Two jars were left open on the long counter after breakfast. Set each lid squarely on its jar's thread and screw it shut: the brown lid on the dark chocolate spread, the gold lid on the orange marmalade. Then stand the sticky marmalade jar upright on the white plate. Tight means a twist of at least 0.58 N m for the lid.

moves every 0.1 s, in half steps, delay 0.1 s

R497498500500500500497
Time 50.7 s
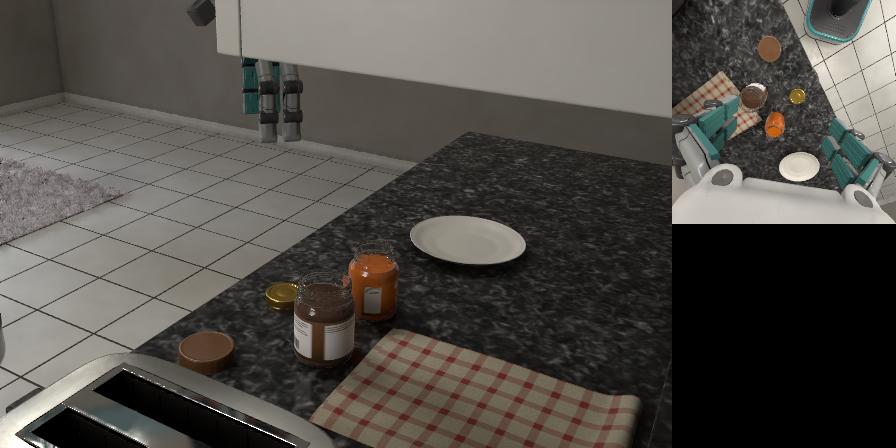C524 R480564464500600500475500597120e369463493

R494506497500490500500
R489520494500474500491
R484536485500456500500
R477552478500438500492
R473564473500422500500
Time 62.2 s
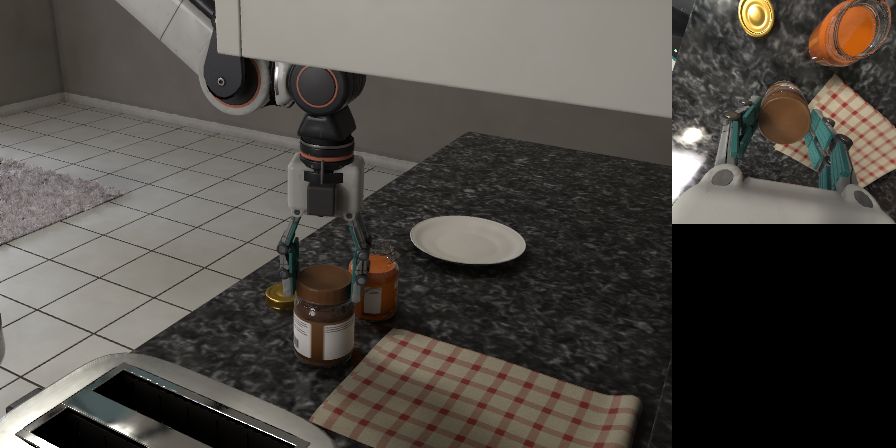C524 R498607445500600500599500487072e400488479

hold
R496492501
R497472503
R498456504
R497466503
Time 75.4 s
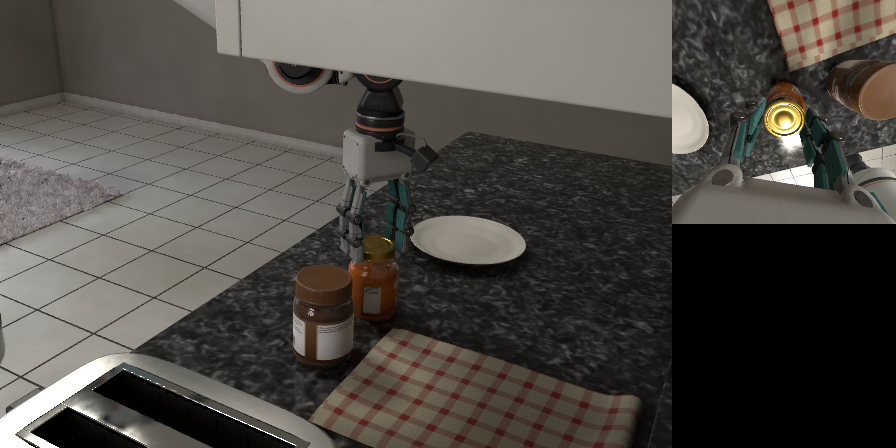C524 R515606473501600500407501463059e408494491

R497512503500608503500
R497512503501608501500
R497512503501608501500
R497510503501608501500
R497510503501606501500
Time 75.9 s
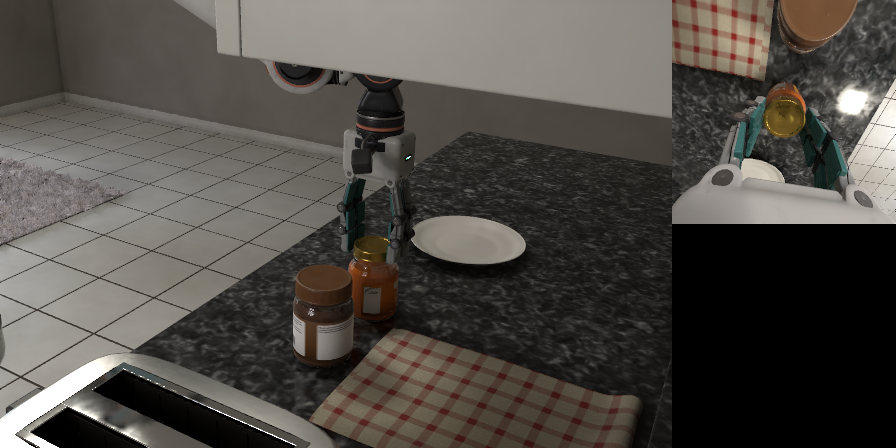C524 R515607473501600499421501561059e408494491

R497512503503608500500
R497512503503608500500
R497512503503608500500
R497512503503608500500
R497510503503608500500
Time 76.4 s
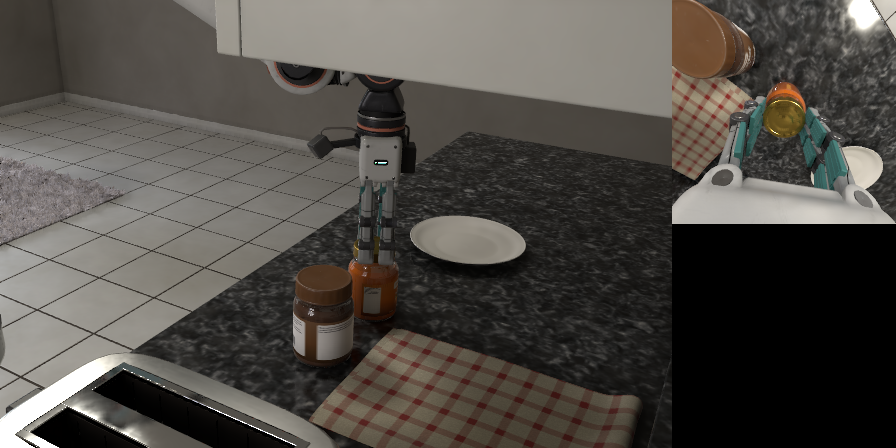C524 R515607473500600499513501599059e408494491

R497510503501608499500
R497512503501608499500
R497512503501608499500
R497512503501606499500
R497510503500594497500
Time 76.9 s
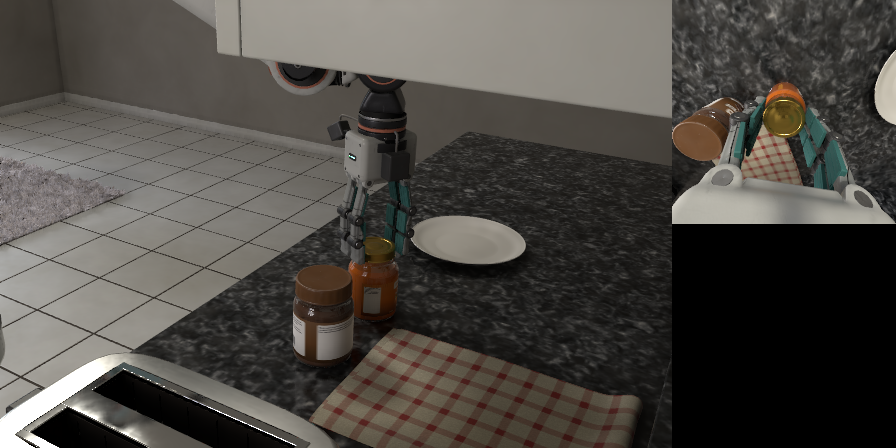C524 R515607473499600499592501540059e409495491

R497510503500576497500
R497504503500544497500
R497498503500516497510
R497496503
hold
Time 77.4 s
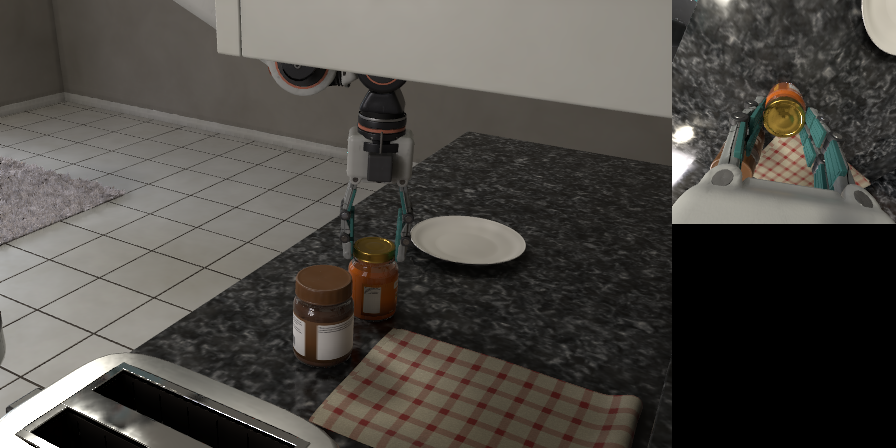C524 R515607473499600500600501494060e408494491

hold
R496494501500500500500
R497480503
R497468503
R497476503
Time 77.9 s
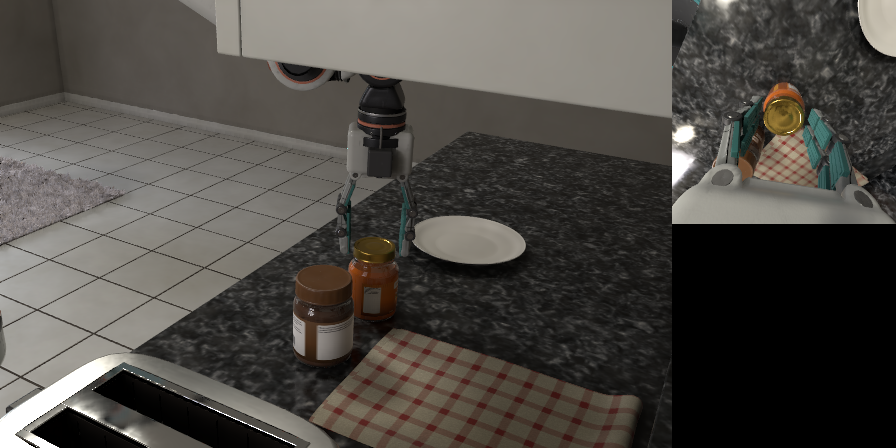C524 R515604473500600500600500494069e408493491

R499490501500500500472
R499496501
hold
hold
hold
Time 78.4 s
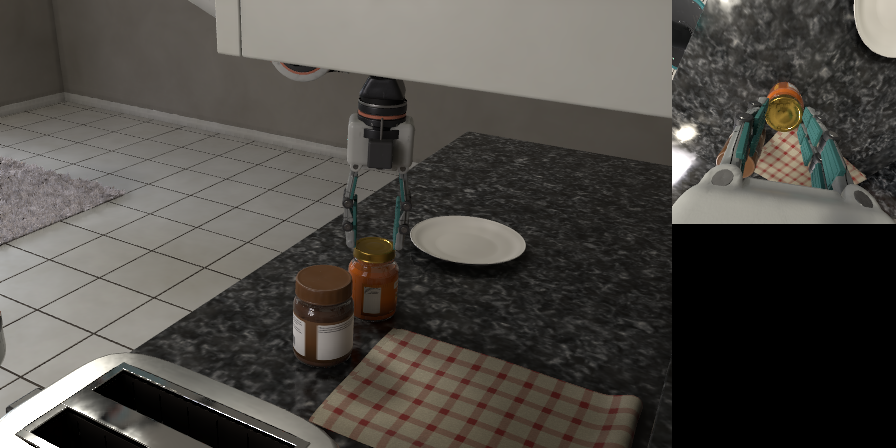C524 R515603473499600500600501494042e407492491

hold
R499498501
R499508501
R497516503
R497518503
R499528501
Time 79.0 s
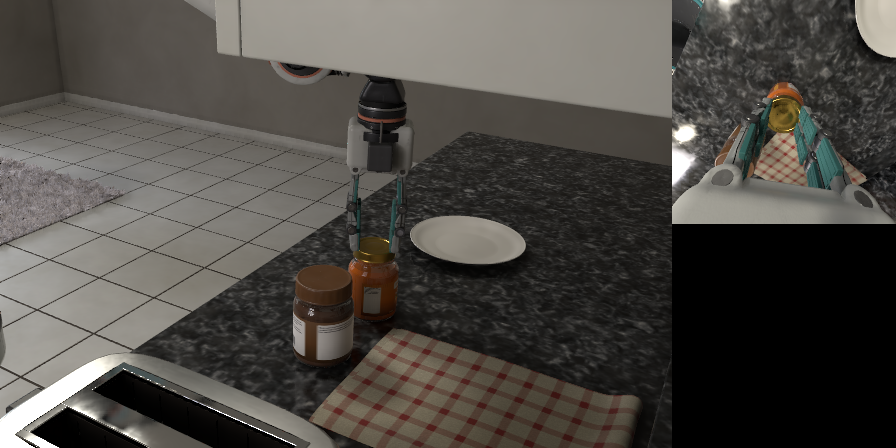C524 R515604473500600500600500494041e407493491

R499534501500506500500
R499540501500516500500
R500540500501532501500
R500540500501546504500
R500540500501552504506
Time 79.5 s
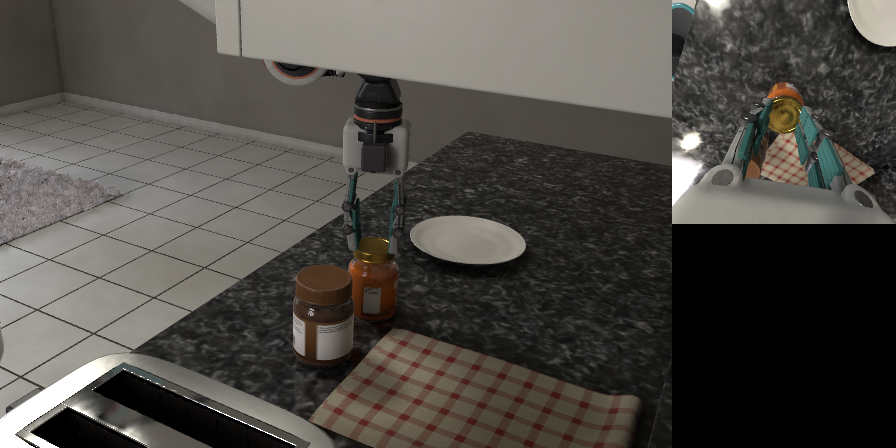C524 R515604473502600500598498481043e408493491

R501500499500498500500
hold
hold
hold
hold
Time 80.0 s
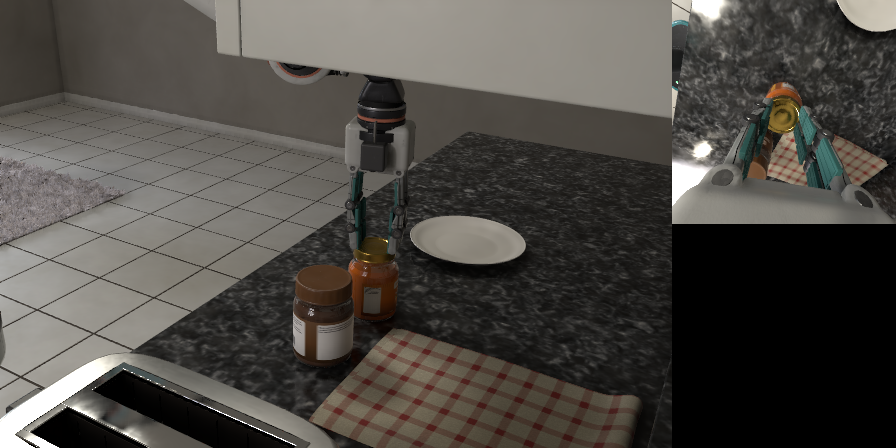C524 R516604473501600500596499473040e407493491

R494510500500500500500
R494518500501500501500
R494524500
R494532500
R496538498500504503500
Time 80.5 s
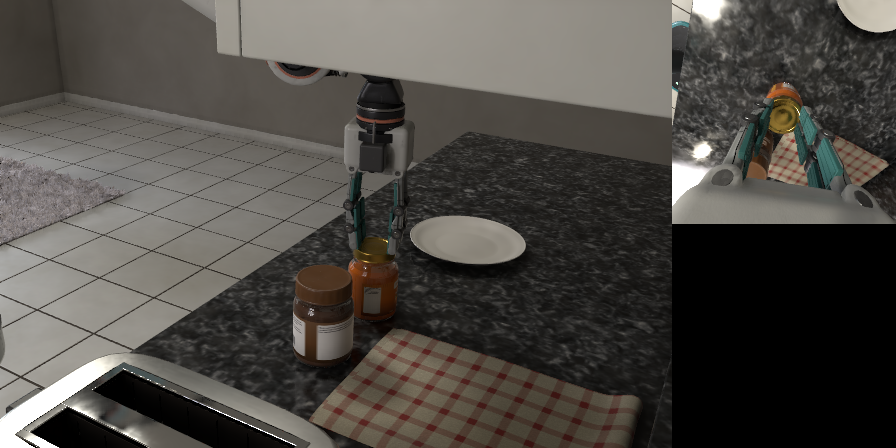C524 R515604473501600500596499473042e407493491

R496540498500510503500
R501500499500500500500
hold
hold
hold
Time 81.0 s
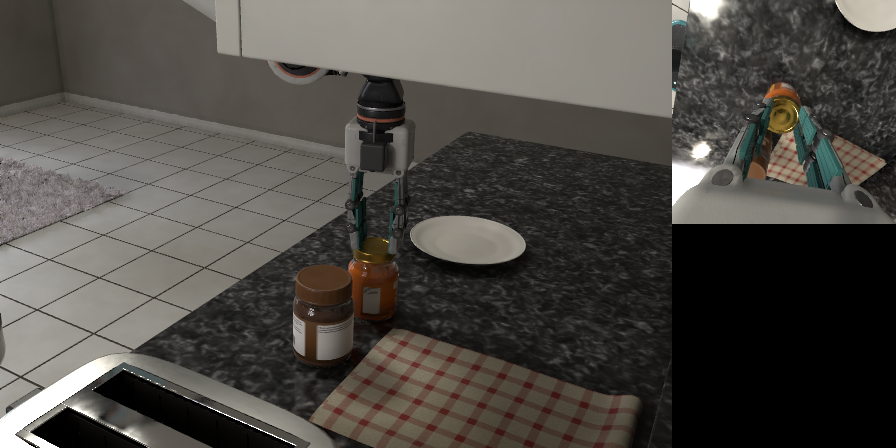C524 R516604473502600500596498473041e407492491

hold
R494502500500500500500
R492502500500500503500
R492508500
R493516501
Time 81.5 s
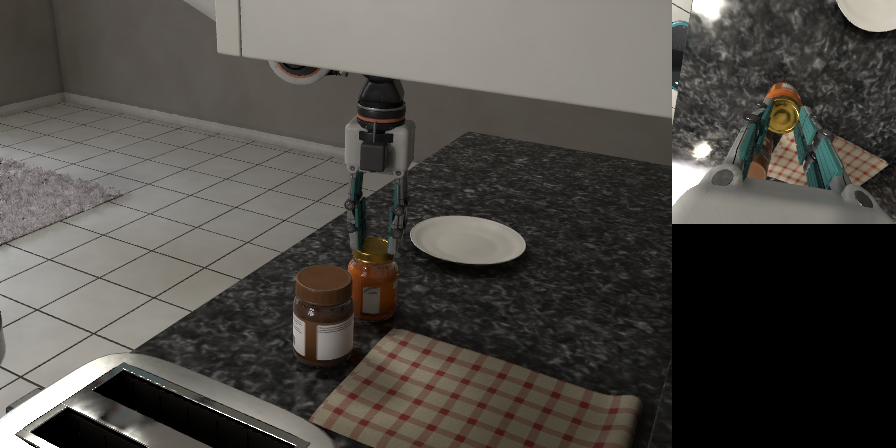C524 R515604473501600500596499473040e407492491

R494522500
R494530500500502503500
R494534500500506503500
R494538500500514503500
R496538498501530504500
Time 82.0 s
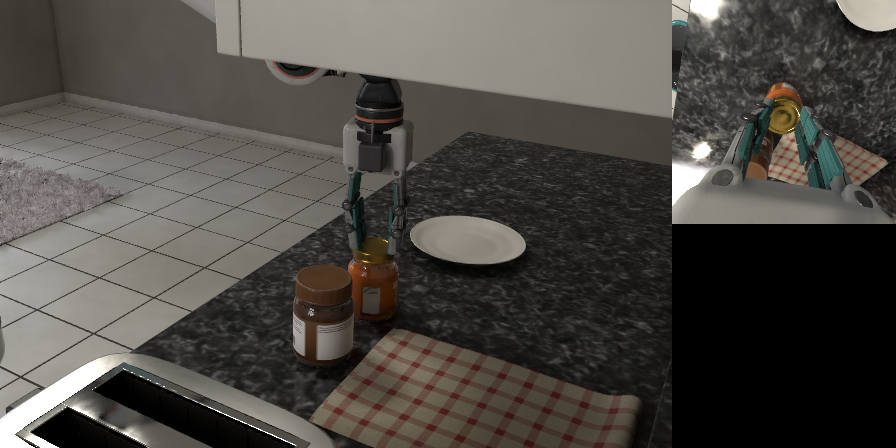C524 R515604473502600499596498472043e407492491

R497538500503542506500
R497538500503546503500
R497538500503546503500
R499538501503536503500
R500538500503524503500
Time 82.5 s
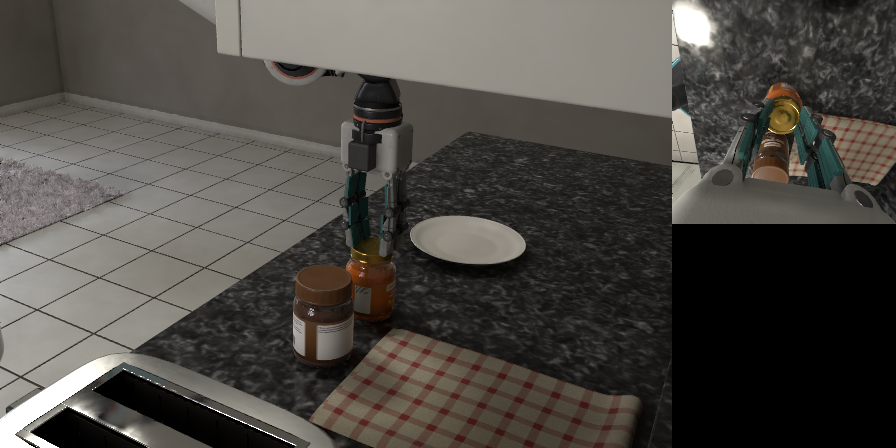C524 R515604473502600499581498442043e407493491

hold
hold
R497516500
R494498500503506503540
R494494500501504501540
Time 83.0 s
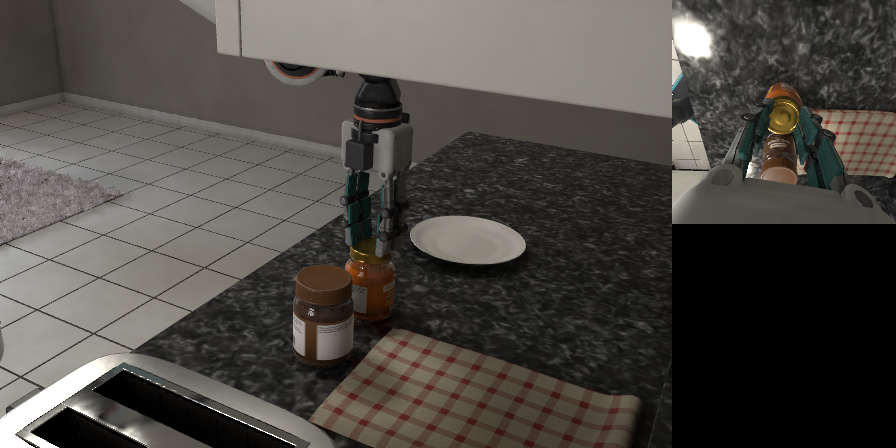C524 R515604473501600499576498435041e407493491

R493496501501502499540
R493496501501502499540
R494494500500502500535
hold
hold
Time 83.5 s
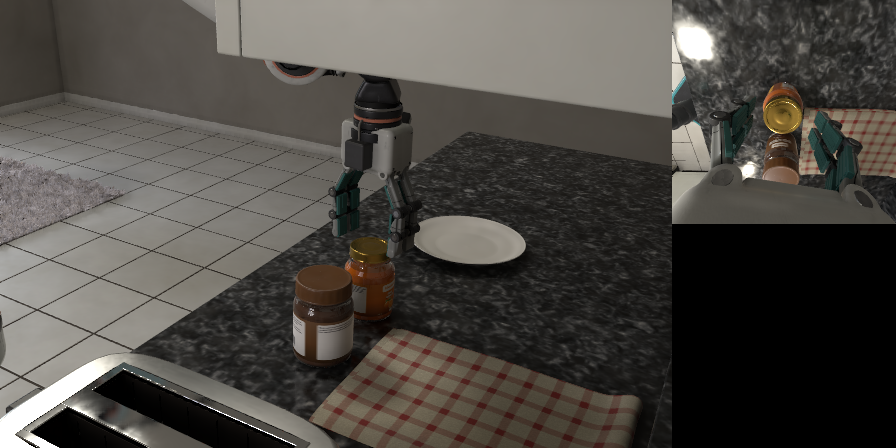C524 R514604473501600500575499433093e406492491

hold
R497500503501500499500
R497514503506506495500
R497532500513514488500
R499550499518520481500
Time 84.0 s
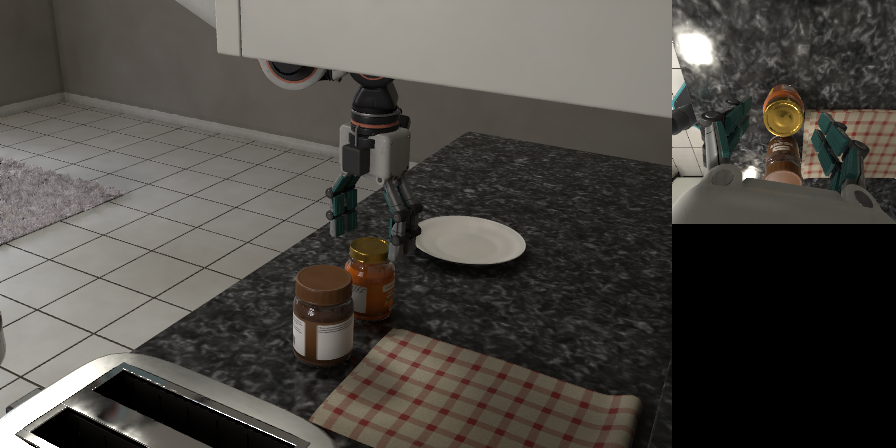C524 R514606473503600503572499431094e406491490

R497560500521524478500
R497548503516520482500
R497530500510514488460
R497512503505506493460
R497500503500502497460
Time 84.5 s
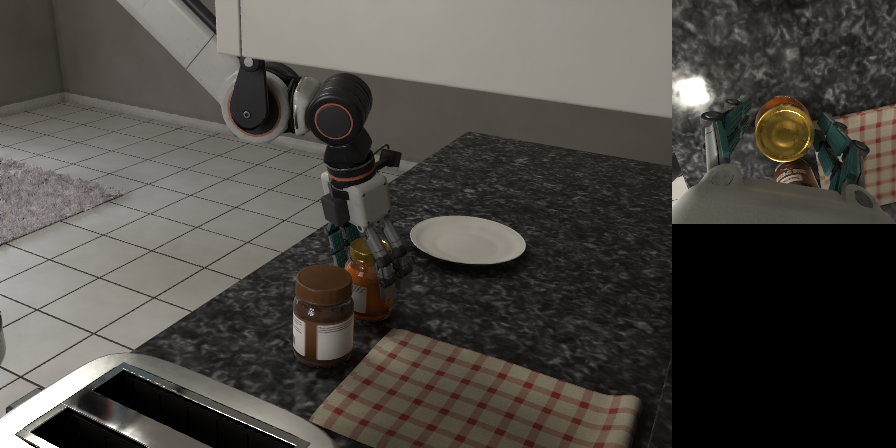C524 R514619473520597515559500419094e406493486

R497496500500500500500
R497498500500500500460
R499498501500500500490
R499498501500500500490
R499498501500500500490
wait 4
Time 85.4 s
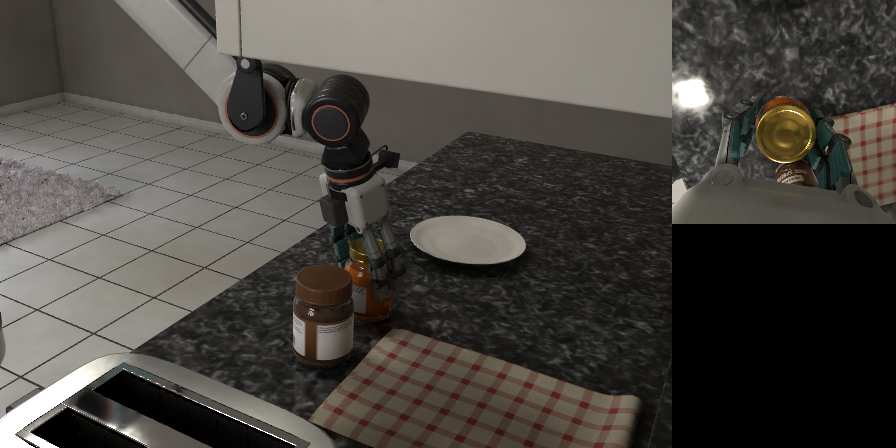C524 R514619473521597515559499419069e406493485

R504480507
R511464517
R524460538
R541460557
R556468573
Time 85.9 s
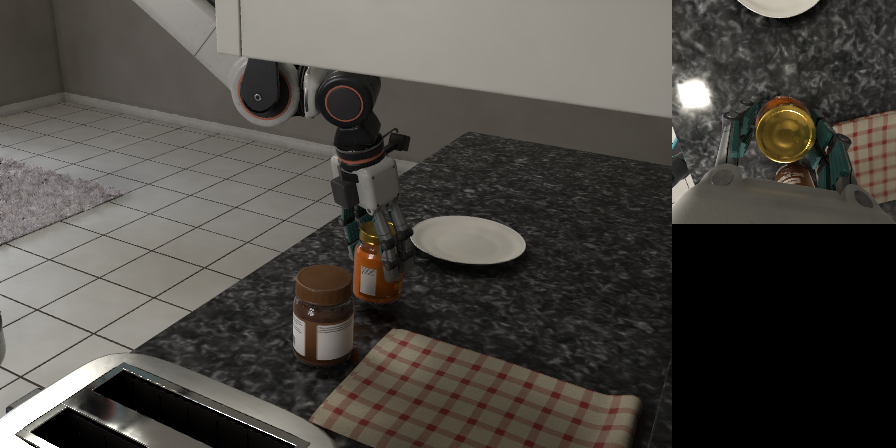C524 R519613479521597515559500419069e406492488

R563478584
R564482585
R565482584
R565486584
R565490587
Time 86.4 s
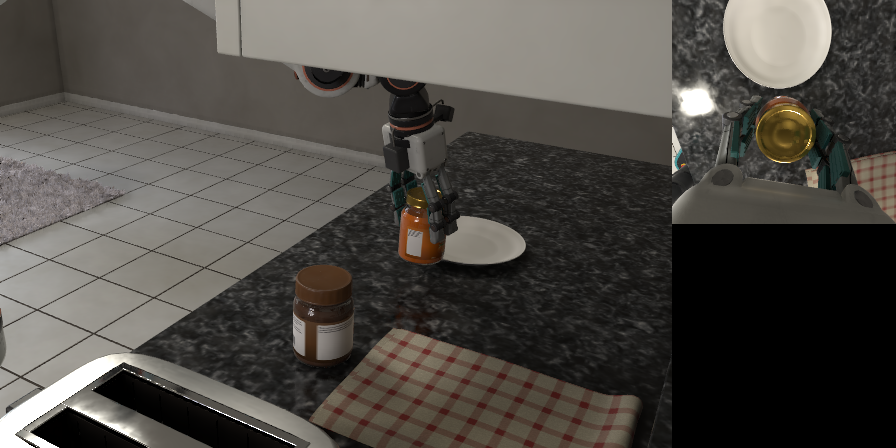C524 R538609501520597514559500419069e413500498

R565492587
R563494584
R552498569
R540502553
R525502534
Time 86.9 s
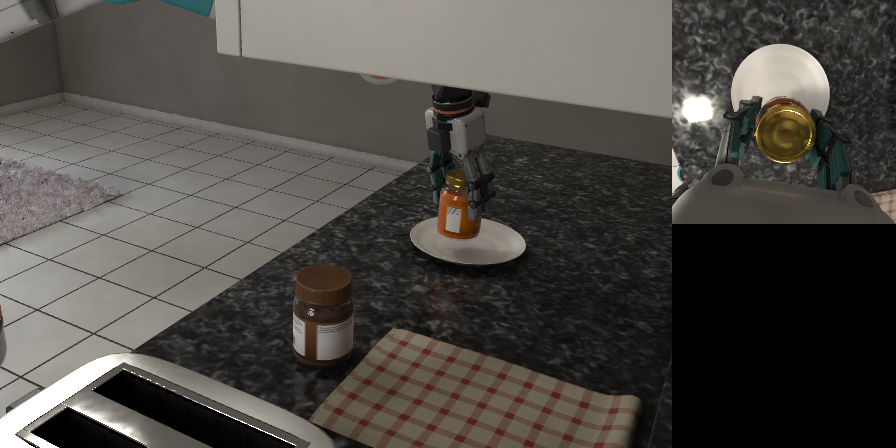C524 R555609523520597514559500419069e423518508

R513502518
R504498507
hold
R497494500
hold
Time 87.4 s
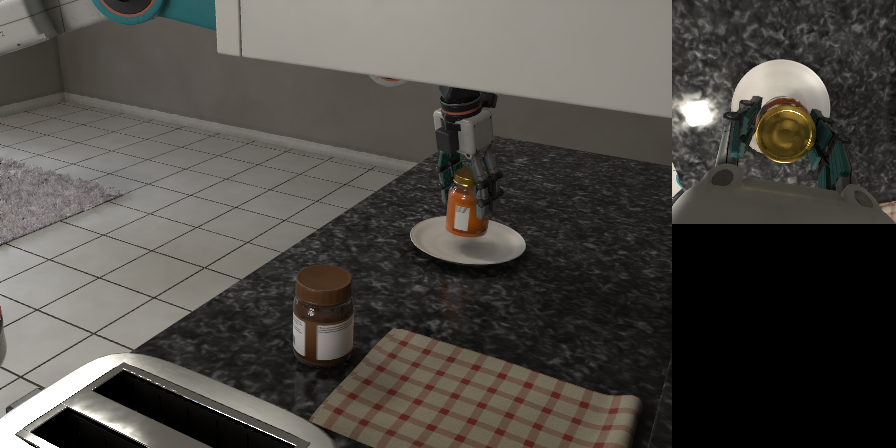C524 R559610527521597515559500419069e426525510

hold
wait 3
R497492497
hold
R496494498
hold
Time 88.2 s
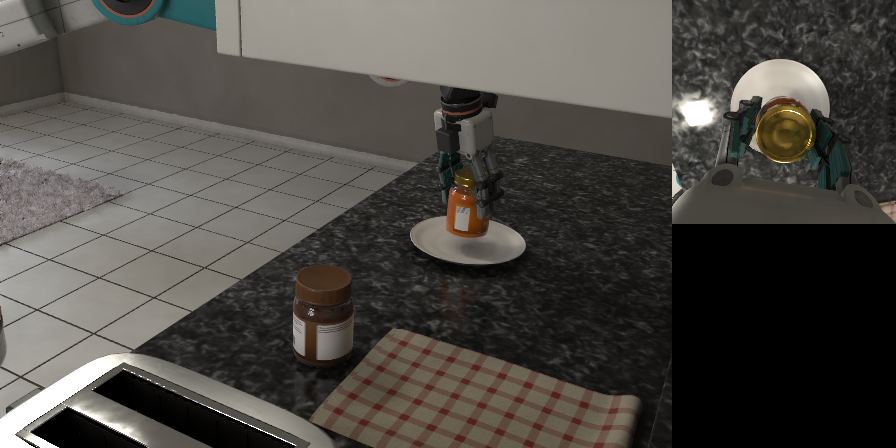C524 R559610527521597515559500419069e426525510

hold
R497502500
R500514500
R500518500
R499518501
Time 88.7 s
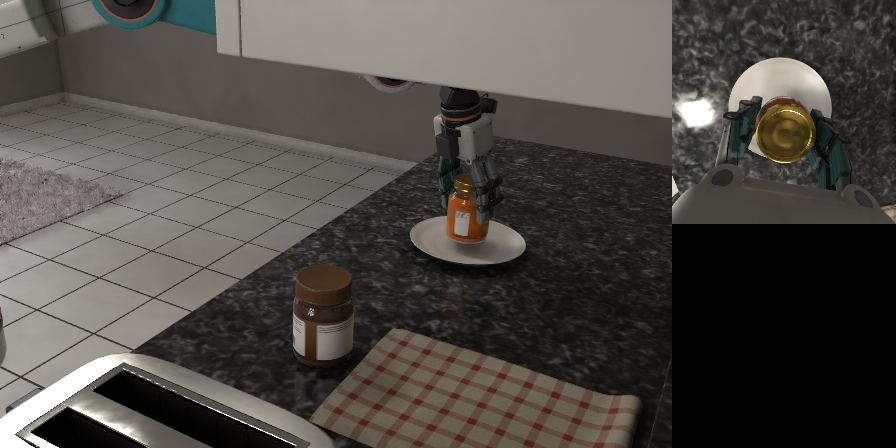C524 R559613527521597515559500419069e426527510

R497512500
R497506500
R497502500
R497500500
hold
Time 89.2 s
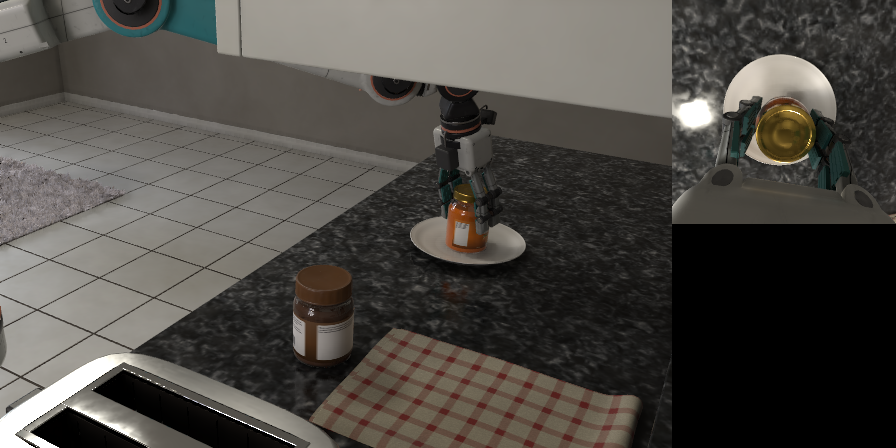C524 R559617527521597515559499419069e427529510

hold
R497500500500500500531
hold
hold
hold
hold
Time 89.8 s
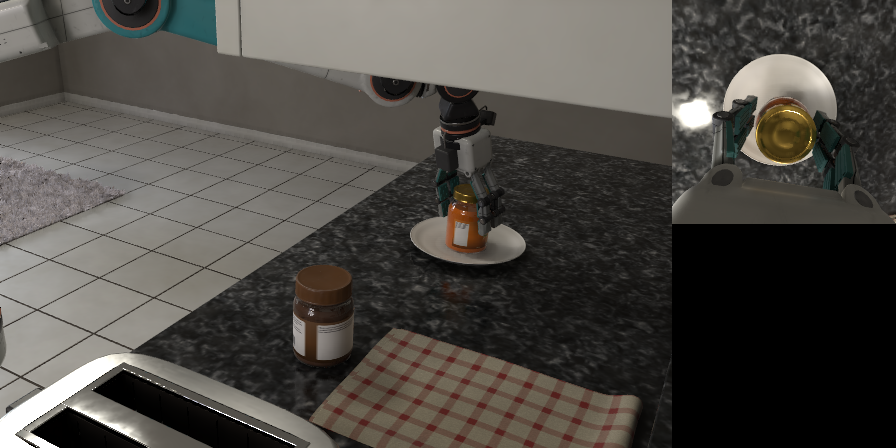C524 R559618527521597515559499419093e427530510

hold
R496488498
R494476497
R489460494
R485444492
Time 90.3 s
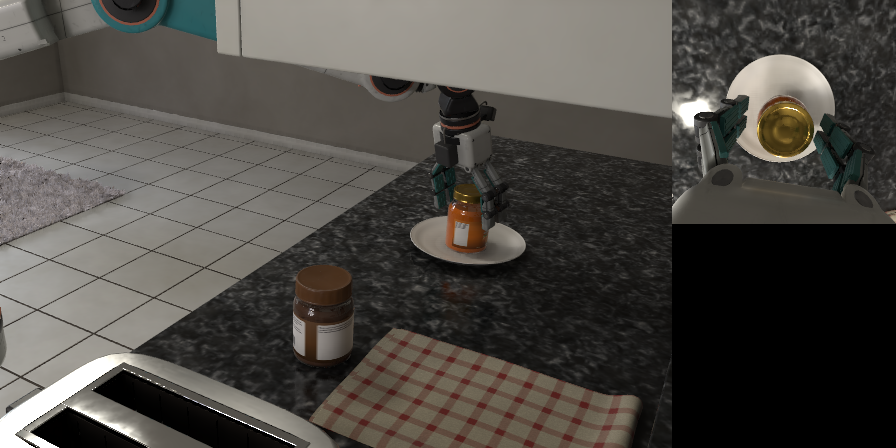C524 R558615526521597515559500419100e427528510

R479434489
R472428487
R458438487
R437462490
R427482491
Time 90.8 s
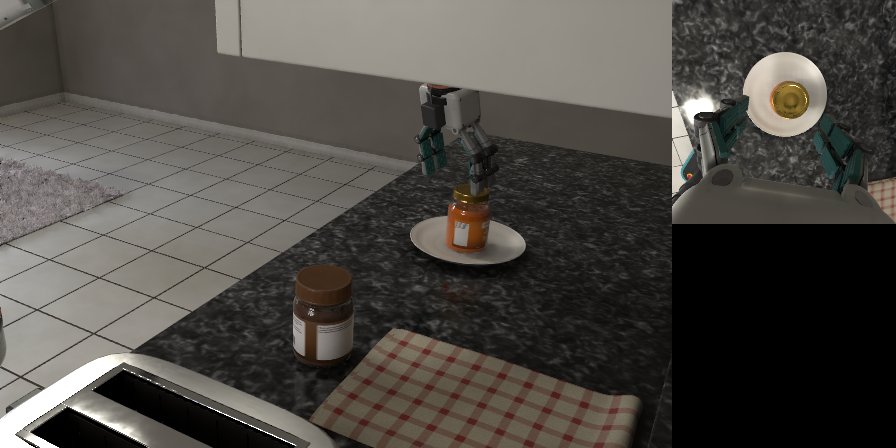C524 R550599523521597515559499419100e420511508

R432490491
R448492493
R465494497
R477496499
R489496499
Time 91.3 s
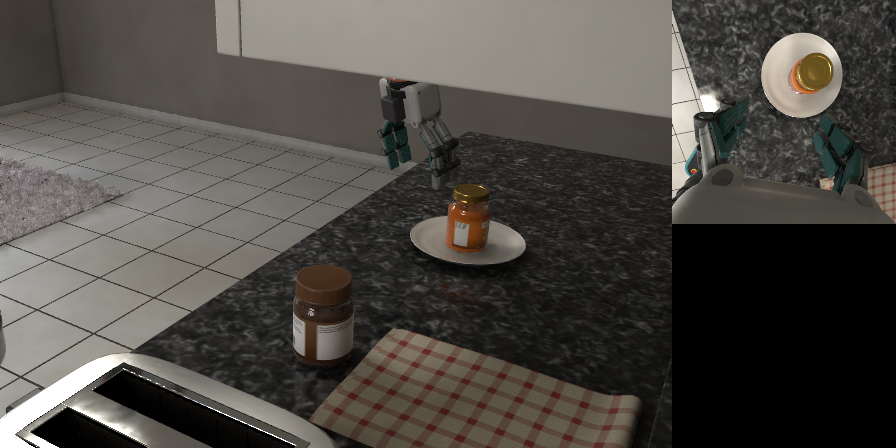C524 R536597522522597515559499419100e409494507

hold
hold
hold
hold
hold
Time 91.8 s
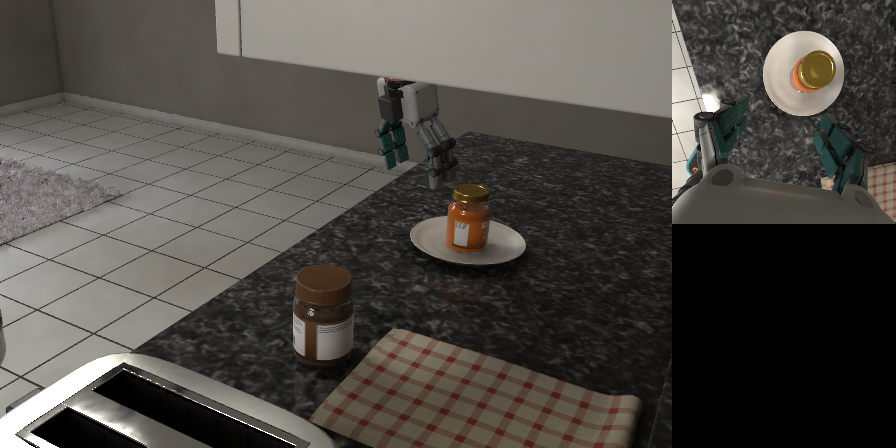C524 R535597522521597515559499419100e409493507

hold
hold
hold
hold
hold
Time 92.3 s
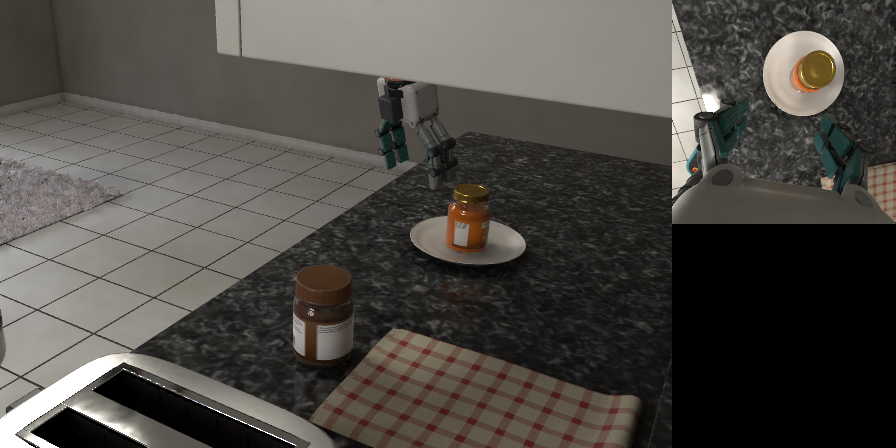C524 R535597522521597515559500419100e409493507

done
